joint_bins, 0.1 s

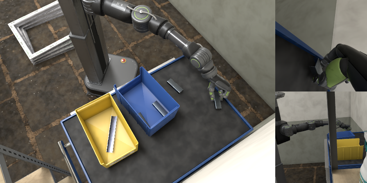R joints 91 6 -80 26 -96 36 124, 710 -426 20, 10 -60 -80, 99 16 0, 12, tips 16 28 113, 19 64 112, 7 49 64, -12 46 59, -25 44 53. Torso joints 783. Camera 473 -899 908, -12 43 -90, 97 24 -1

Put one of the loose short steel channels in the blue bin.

135 121 127 140 128 133 127 0 128 128 128 128 128 128 128 128 128 128 128 128 128 128 128 128
